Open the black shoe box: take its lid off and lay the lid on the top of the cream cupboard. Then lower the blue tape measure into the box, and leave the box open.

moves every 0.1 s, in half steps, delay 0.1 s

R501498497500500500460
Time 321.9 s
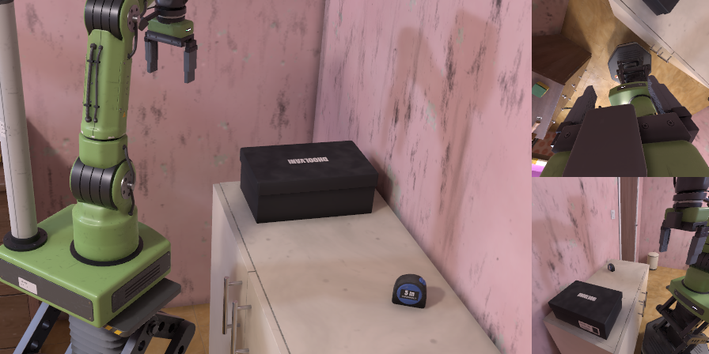C529 R446666657500600500586500449094e426613595

R504504498498498496460
R509514501499496492460
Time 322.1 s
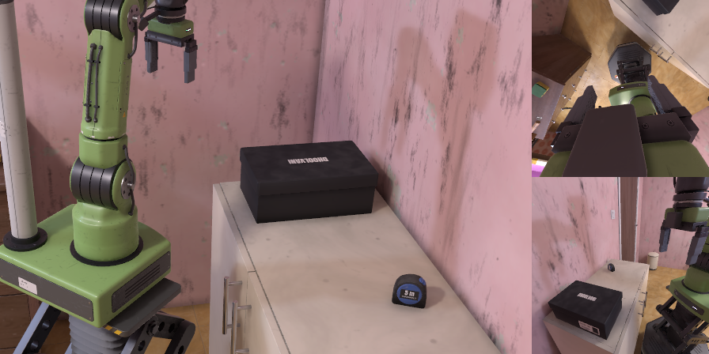C529 R447666657500600500586500449094e426613595

R512522502499496487500
R516528502499494483460
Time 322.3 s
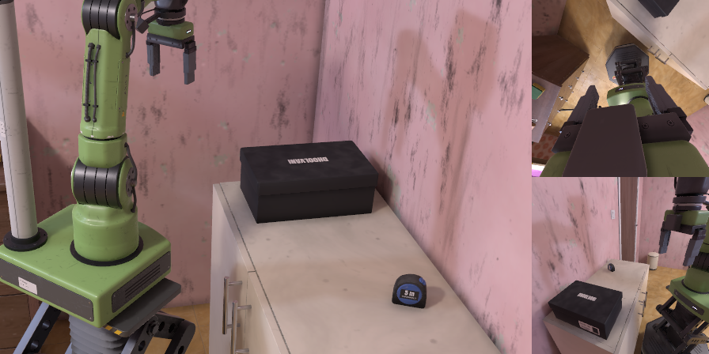C529 R447668657503600499587497450078e424613596

R518534501498492479460
R524546505495490474460
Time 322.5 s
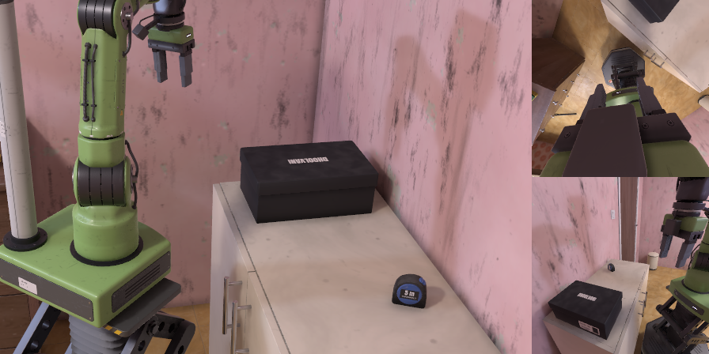C529 R449671658509600499587491452050e422613597

R532558508495488467469
R536564508494486461500
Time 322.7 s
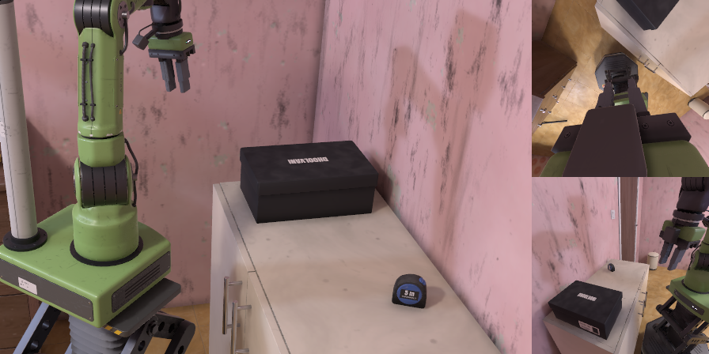C529 R452677658519598498588482455021e420614599

R536564508496486460500
R534564509494486461500
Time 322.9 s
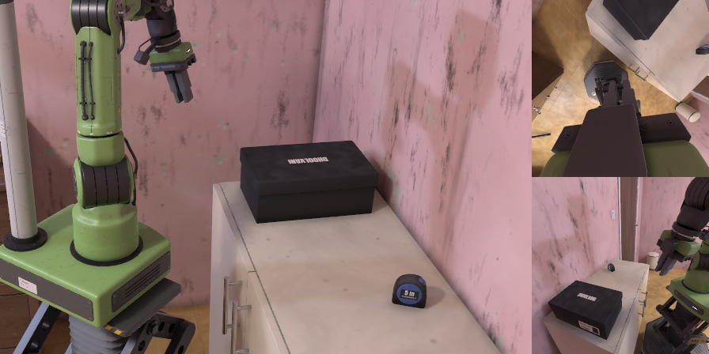C529 R455683660532595497586469460011e417615602

R535566511494486461500
R533566512494486461500
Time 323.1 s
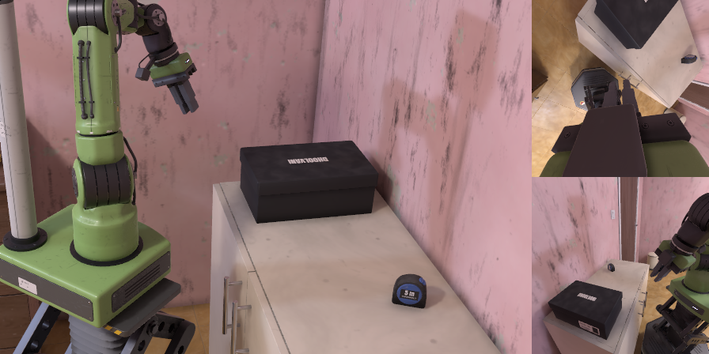C529 R459690661545589497583457465011e415616606

R535564511497486462500
R533564512497484462500
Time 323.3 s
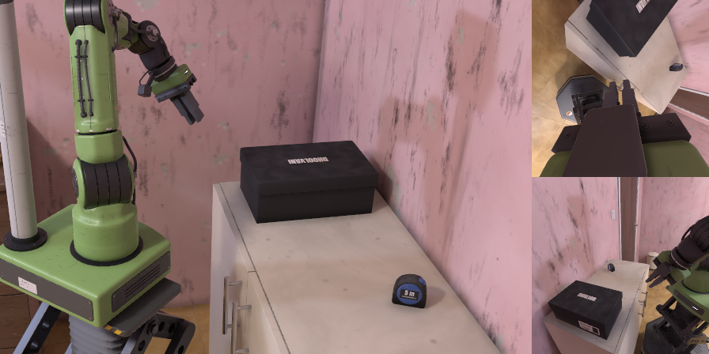C529 R462697662557582497578445470011e412618611

R533564512495484463500
R532564513494486461500
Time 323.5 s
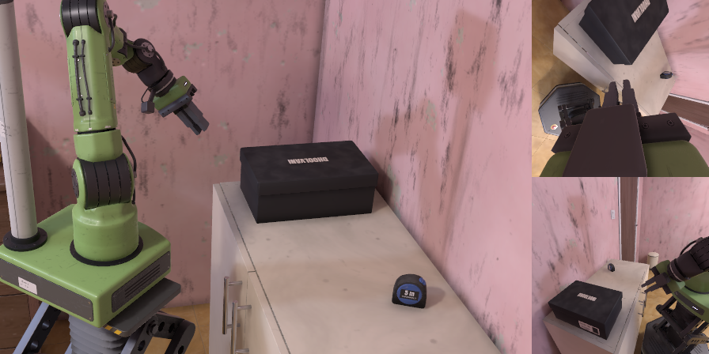C529 R466704664567574500571435475011e409621616

R532564513495486463500
R530564513495484463500
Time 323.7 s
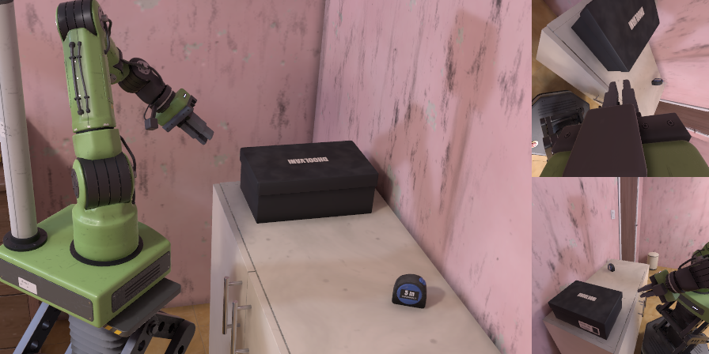C529 R470712665579561502560422481011e402630628

R529566511495484463500
R529566511497486462500
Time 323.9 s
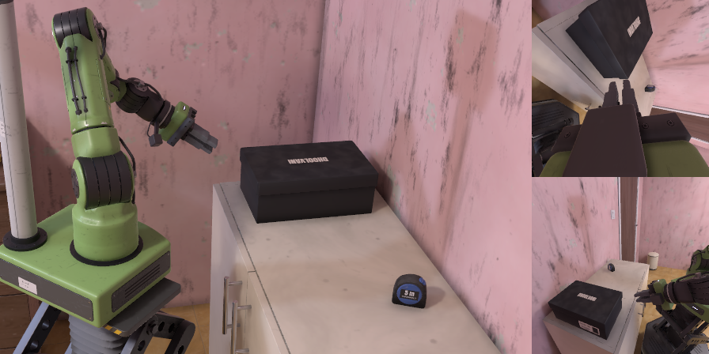C529 R473716667585553505553416485011e400634632

R529566511495486463500
R529564511495486463500
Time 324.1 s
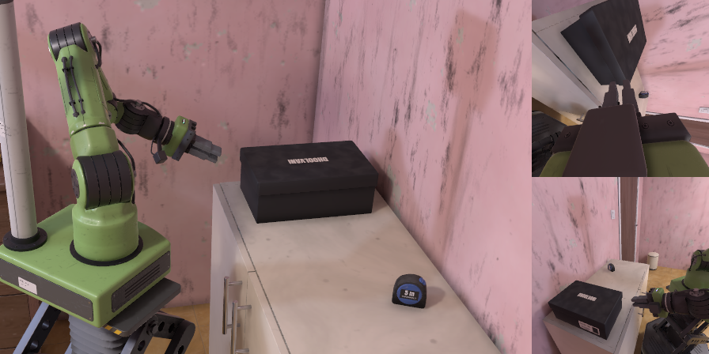C529 R476725669592538509539408490011e393652645

R529564511495486463500
R527562512495486463500
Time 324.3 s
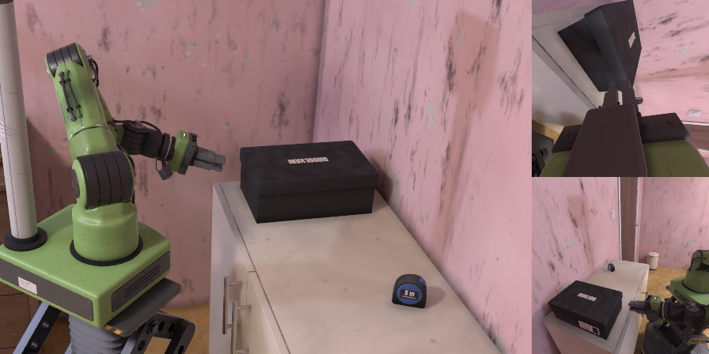C529 R478730670595529512530405493011e391660648

R527560512496486465500
R521550508495488469500
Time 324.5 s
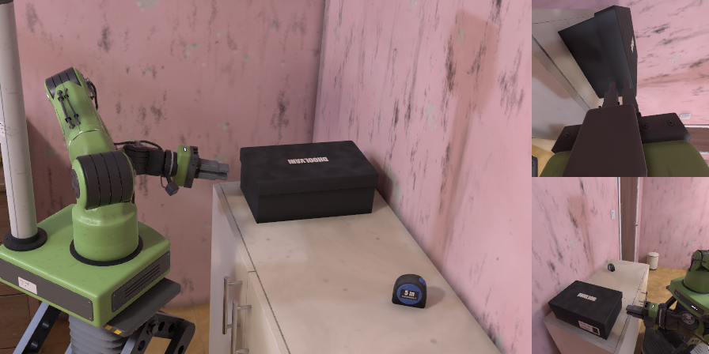C529 R481736671597516516517402496011e389676652

R518538505497490477500
R513530505498492481500
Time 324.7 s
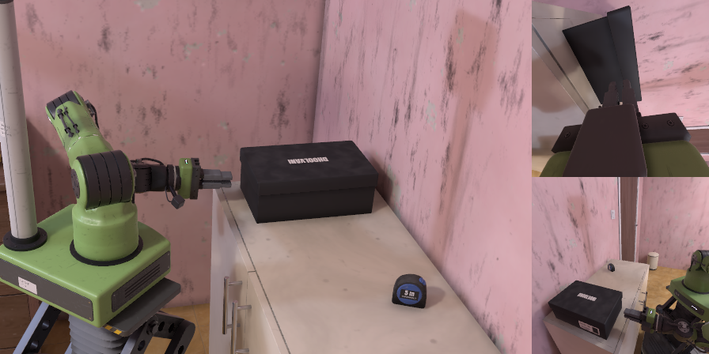C529 R483741673598506520507400498011e388691654

R512528503497492482500
R507520501
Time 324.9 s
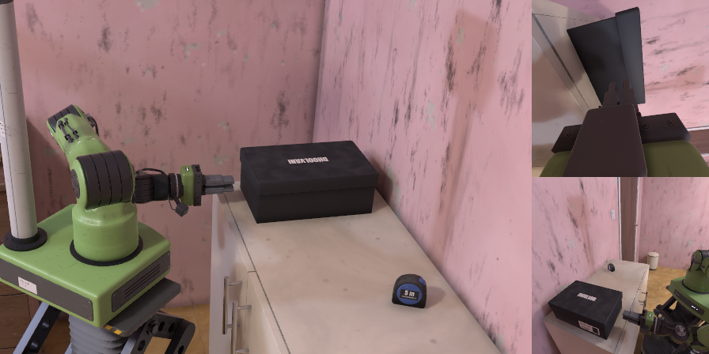C529 R485744673597500523500400498011e388700654

R504506500500498496500
hold
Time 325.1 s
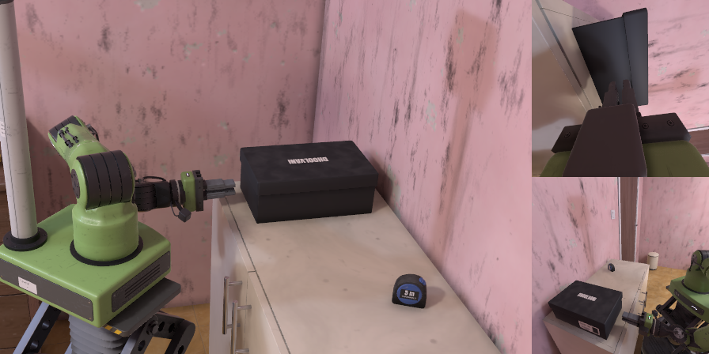C529 R485746674597497524497400499011e388707653

R501498497500500500500
R502498499
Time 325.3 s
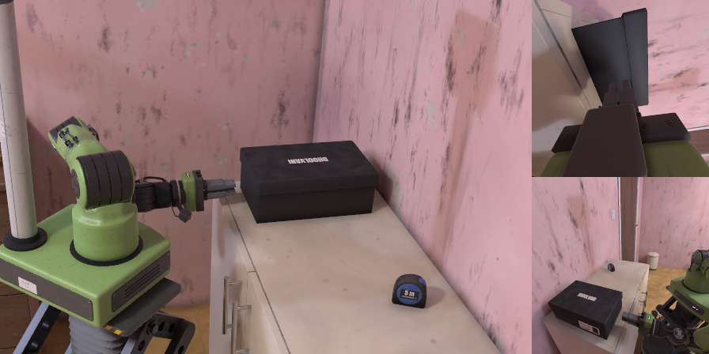C529 R485746674597496524497400499011e389707653

R522494506
R545492513
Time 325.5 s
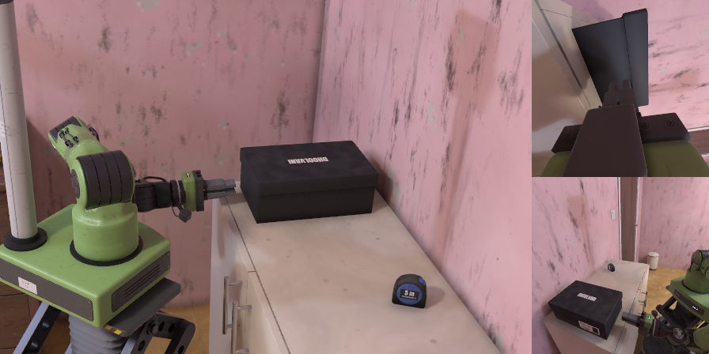C529 R487746674597497524497400499011e390707653

R549492512
R538496508
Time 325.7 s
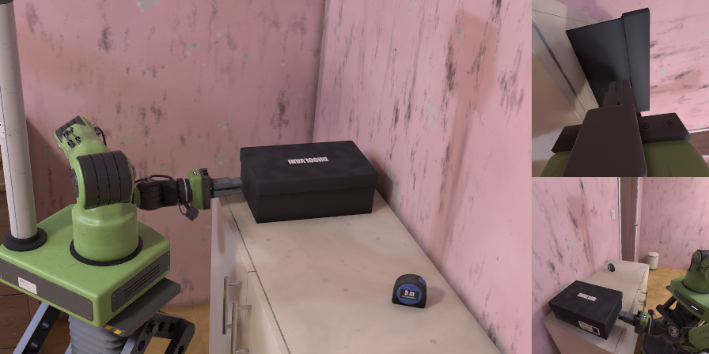C529 R491745676597497524497400499011e392707654

R523496503
R513498501500500500508
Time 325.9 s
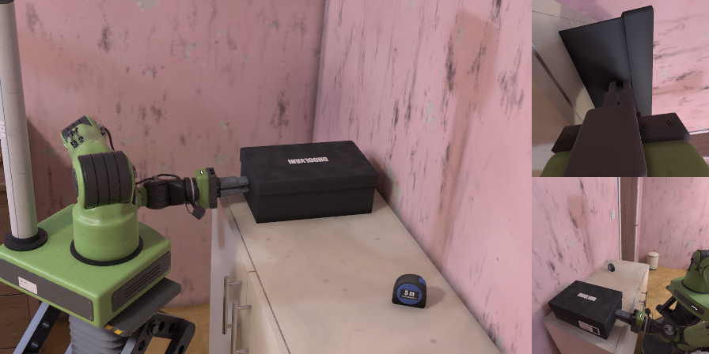C529 R494745677597496524497400499011e395707655

R508498499
R506498499500500500515
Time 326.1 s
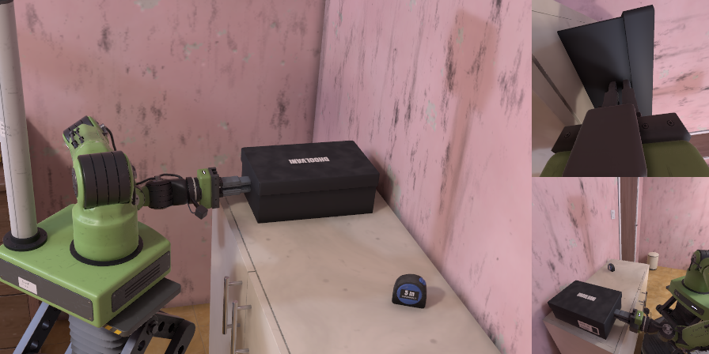C529 R495745677597496524497400499011e396708656

hold
R504498498500500500512
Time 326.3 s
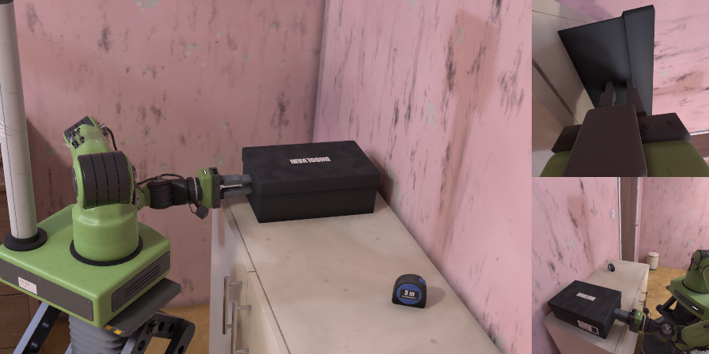C529 R496745677597497524497400500025e397708656

R504496498
R506496498
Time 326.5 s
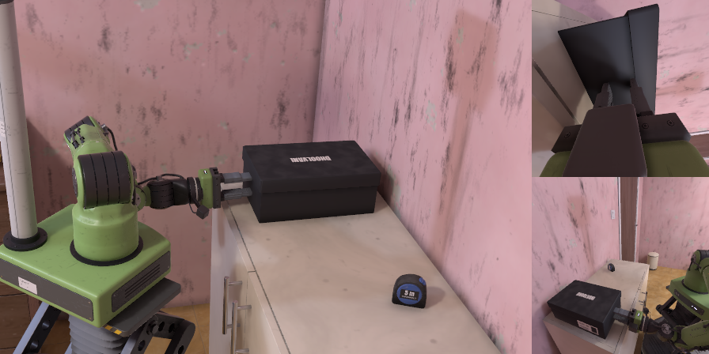C529 R496745677597497524497400500034e397708656

hold
hold
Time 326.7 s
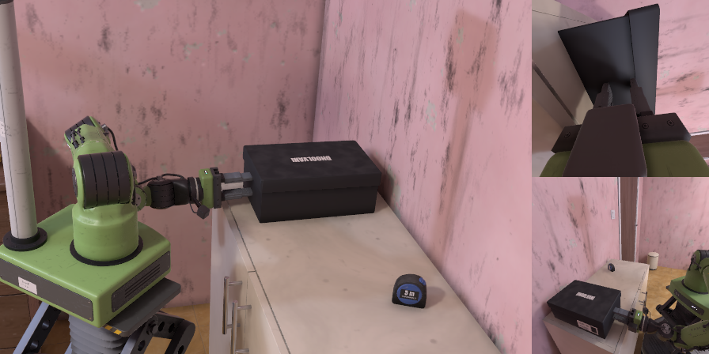C529 R496745677597497524497400500034e397708656

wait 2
R502498499
R498498496
R489500496
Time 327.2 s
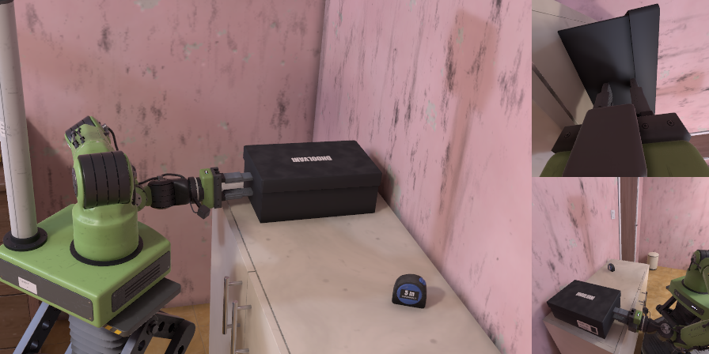C529 R496745677597497524497400500034e397708656

R482490495500500504518
R482464495498500512500
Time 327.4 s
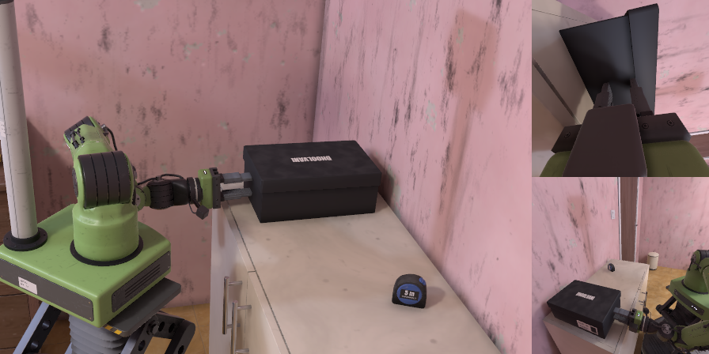C529 R495745677597497524497400500034e397708656

R489446496497500519500
R501448497496500521500
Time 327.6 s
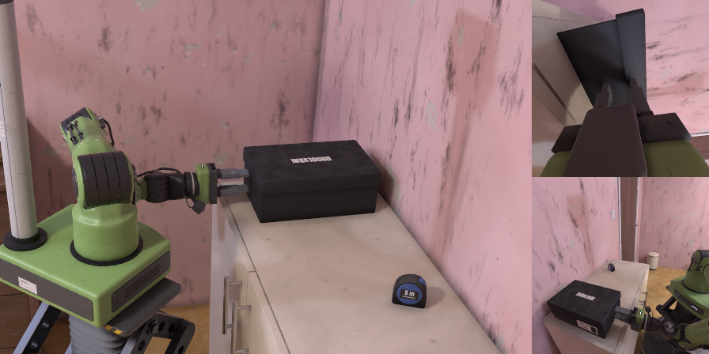C529 R493741677597502524501400500034e395702656

R511462500495502519500
R520480502
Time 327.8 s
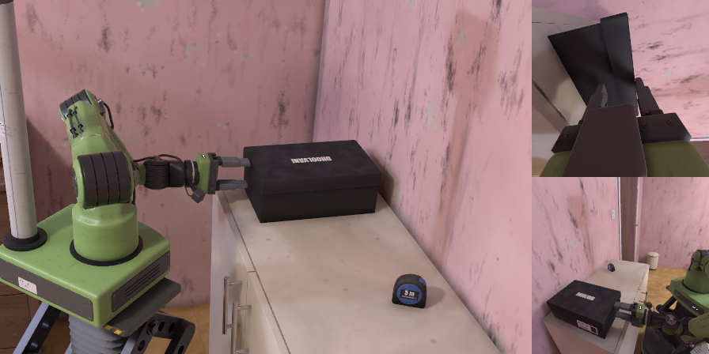C529 R494736677597511524511401503052e396687657

R521492504
R516498502
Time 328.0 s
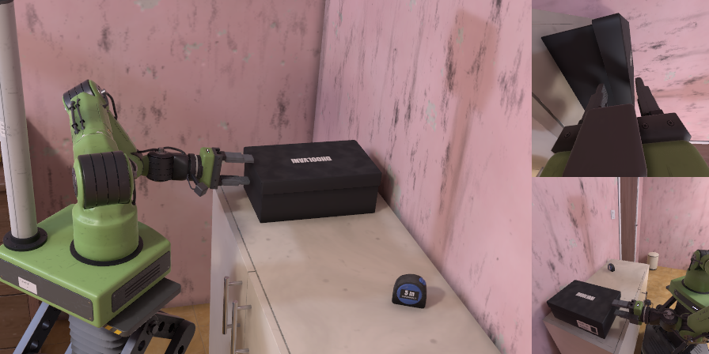C529 R496735677596513523512401503052e397685657

R509498501
hold
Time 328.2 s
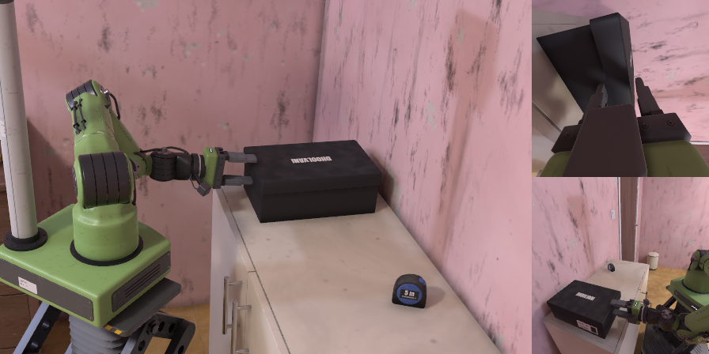C529 R497735678596512523512401503052e399685658

hold
R501498497500500500477
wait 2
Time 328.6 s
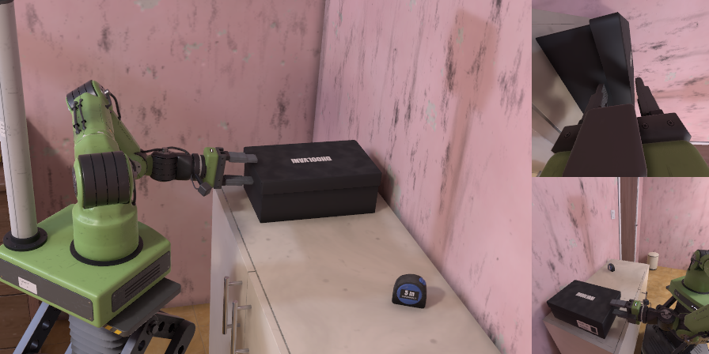C529 R497735678596512523512401503052e399686658

hold
hold
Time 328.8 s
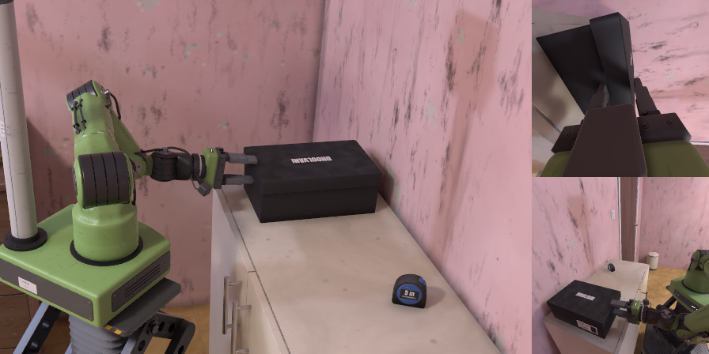C529 R497735678596513523512401503040e399686658

hold
R501496497
R501490497500500500492
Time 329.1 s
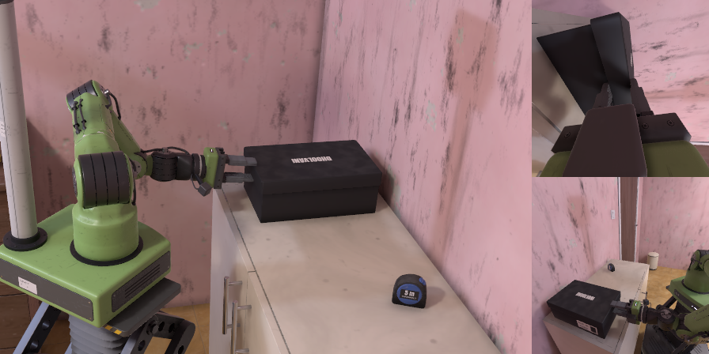C529 R497735678596513523512401503035e399685658

R501482497
R499468498
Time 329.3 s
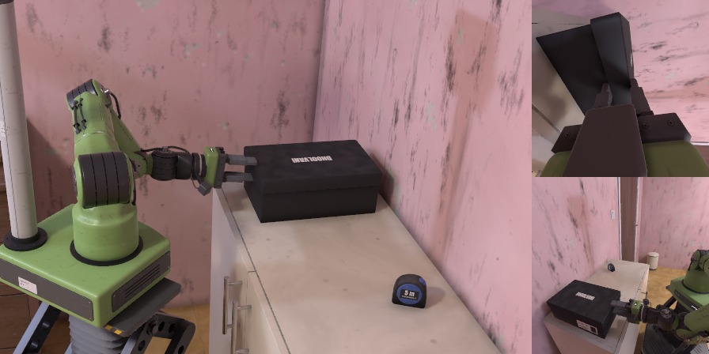C529 R498734678596513523512401503035e399684658

R499454498
R501438497
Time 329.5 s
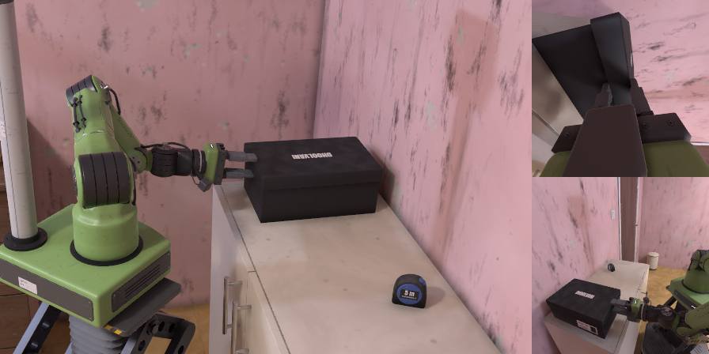C529 R497731678596513523513401503035e399682657

R501432497501500497500
R500450496
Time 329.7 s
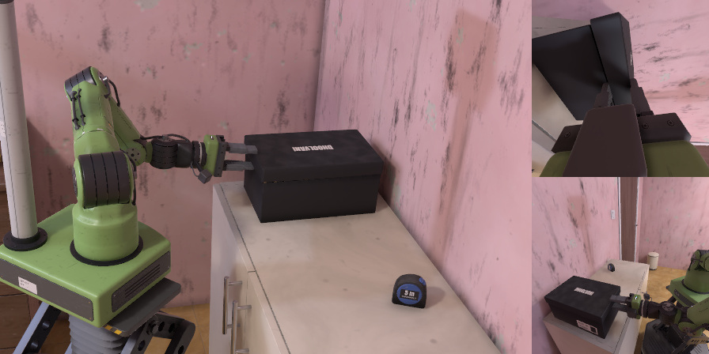C529 R498725678596513523512401503035e399677656

hold
R501494497
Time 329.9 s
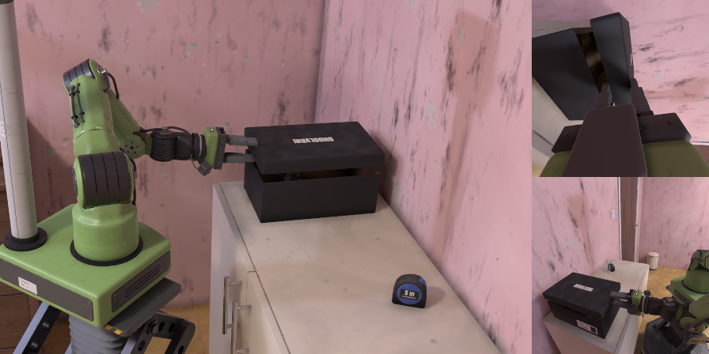C529 R497721677596512523512401503035e399672655

hold
hold
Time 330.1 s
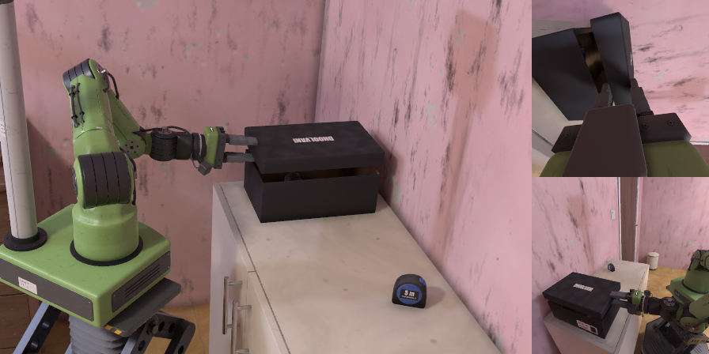C529 R497721678596512523512401503035e399672655

hold
hold
R502496495
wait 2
